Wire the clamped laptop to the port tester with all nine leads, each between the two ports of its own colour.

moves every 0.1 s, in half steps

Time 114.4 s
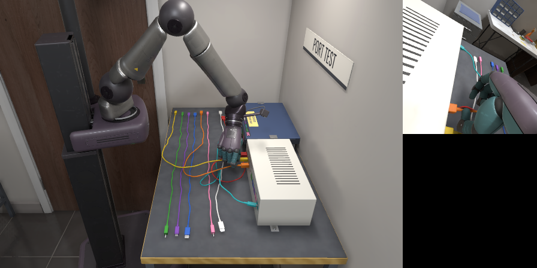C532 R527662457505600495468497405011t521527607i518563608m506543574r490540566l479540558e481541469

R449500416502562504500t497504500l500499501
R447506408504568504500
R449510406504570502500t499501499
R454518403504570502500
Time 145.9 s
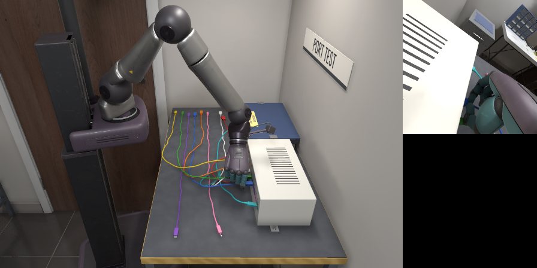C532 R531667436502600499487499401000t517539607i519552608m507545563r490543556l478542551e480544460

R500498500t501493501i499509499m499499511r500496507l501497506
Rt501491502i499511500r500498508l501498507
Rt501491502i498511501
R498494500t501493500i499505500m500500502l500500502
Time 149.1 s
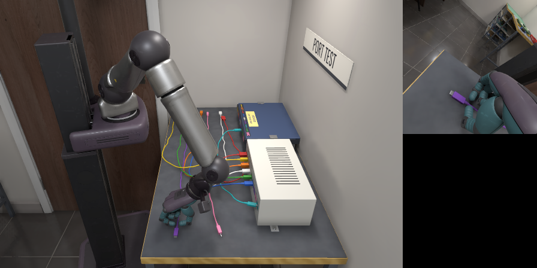C532 R479679405500600501400500504002t517534607i518559608m506544574r490540566l479539560e467554434

R498516498498502500500t500502500i501495500
Rt500502500i501495500
Ri500495500
Rt500497500i500495500
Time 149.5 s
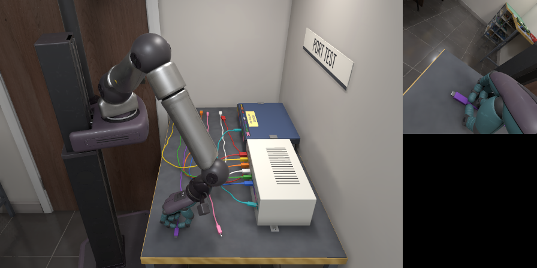C532 R479680404500600500400500505000t517536607i519555608m506544574r490540566l479539560e468555433

Rt500501498i500497498
R502502502t501506496i501494496m500500497r500500498l500501498
Rt502511494i502491494r500500497l501500497
Rt501509496i501493496m500500497
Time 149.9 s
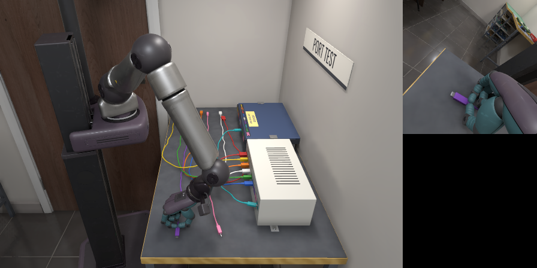C532 R479681404500600500400500505000t518537605i519552606m506544571r490540563l479539557e468556433

Rt501506497i501494497m500500497r500500497l501501497
Rm500500497r500500497l501501498
Rm500500497l500500498
R498496502t501508496i502492496m500500497r500500497l500500498
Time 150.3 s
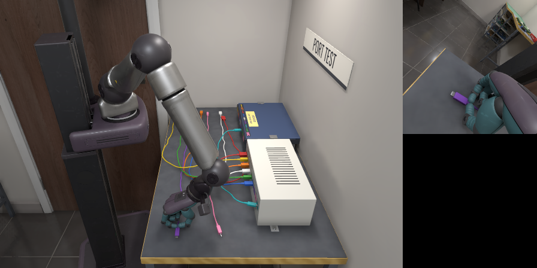C532 R480681404500600500400500505000t518537605i519552607m506544568r490540560l479540555e468556433

R498484502t502514492i503487492m500500497l500500498
R500468502500496500500t502517490i503484489m500500497r500501497l500501498
R509454507500486500500t502514492i500488492m500500497l500501498
R521448516500472500500t502512494i502489493r500501498
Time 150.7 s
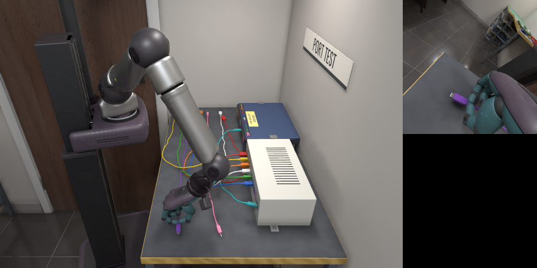C532 R480675405500600500400500500000t517538605i519552607m506544564r490541557l478541552e467552435

R538452525500456500500m500501498r500501499
R549458532500444500500l500501499
R555462538498434500500
R557464540498430500500r499501499
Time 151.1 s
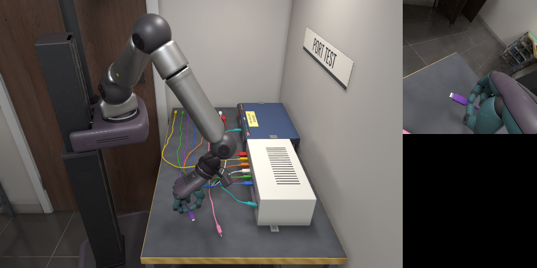C532 R489668410500600500406500466000t517538606i519552607m506545563r490542557l478542551e468546443

R559468540498428500500
R559472538498430500500
R559480540498430500500
R559486540498430500500
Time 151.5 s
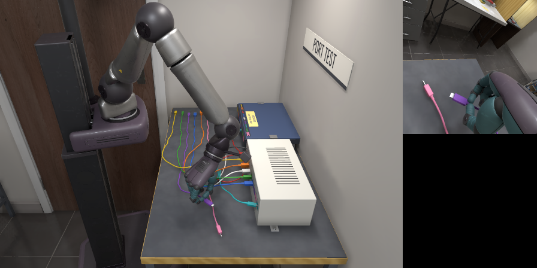C532 R500664417500600499429499430000t517538606i519552607m506545563r490542556l478542551e469540451

R559492540498428500500
R559496538500428498500
R559502538500428498500
R559504536500432498500
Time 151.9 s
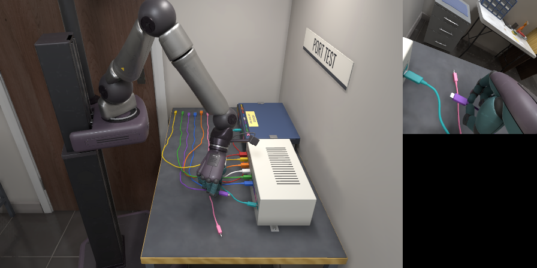C532 R511664423501600498465499406000t517538606i519552608m506545563r490542556l478542551e470538456

R561506533498440498500
R562510525498452498500r500501500
R558514518500468500500
R551514508500484500500
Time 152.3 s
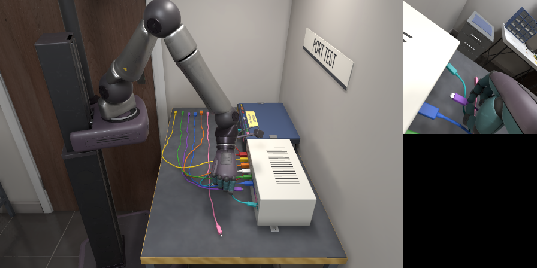C532 R521666428501600498492498400000t517538606i519552608m506545563r490543556l478542551e473539458

R534510503
hold
R502500500500500498500
hold
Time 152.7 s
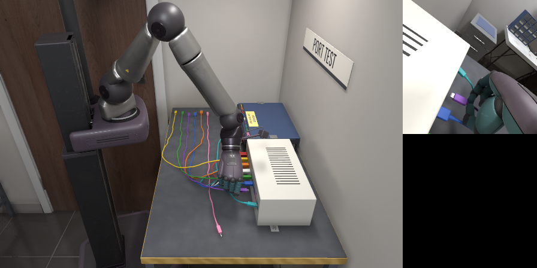C532 R525667428502600498493498400000t517538606i519552608m506545563r490543556l478542551e475541457

hold
R506500500496500496500
R514502501493500492500
R520502500
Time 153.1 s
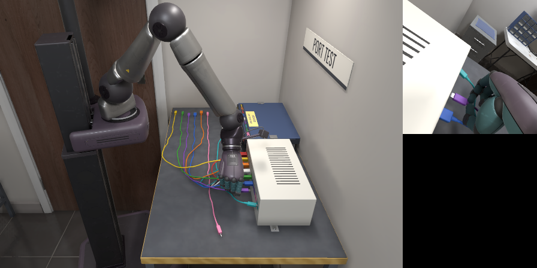C532 R527667428504600496493496400000t517538606i519552608m506545563r490543556l478542551e476542458

R518500501
R516498499498500498500
R512498501
R508500501
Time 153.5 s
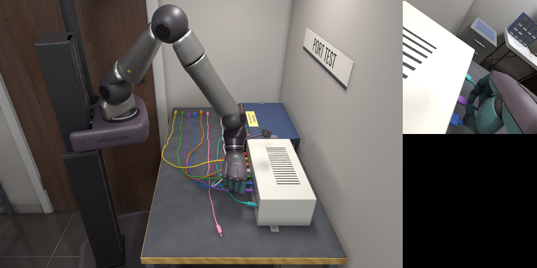C532 R529667428505600495493495400000t517538606i519552608m506545563r490543556l478542551e478543458

Rt503514493i503487492
Rt503516491i503485490
Rt504519488i504483487
Rt504521486i505480485
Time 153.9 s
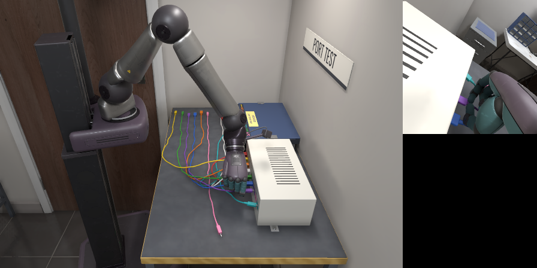C532 R529667428505600495493495400000t517538606i519552608m506545563r490543556l478542551e478543458

Rt505524483i506478482
R504496502502500500500t505525481i506477480
R504494502506500500500
R510494503508500499500
